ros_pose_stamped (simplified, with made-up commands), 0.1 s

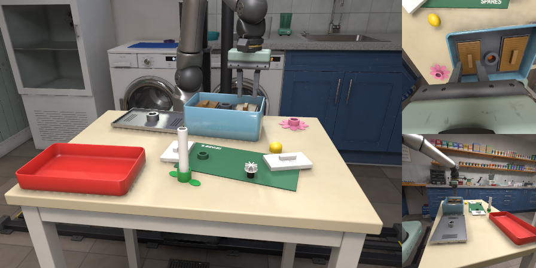R 411 238 119, 0 0 -100, -13 -99 0, 31. Camera 1230 224 360, -90 -13 -41, -14 99 -1
pose: {position: {x: 0.4107, y: 0.2385, z: 0.1187}, orientation: {x: -0.998, y: 0.067, z: -0.001, w: 0.000}}
gripper: {position: 0.0313}

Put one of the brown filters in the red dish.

pose: {position: {x: 0.4081, y: 0.2357, z: 0.1014}, orientation: {x: -0.998, y: 0.063, z: 0.000, w: 0.000}}
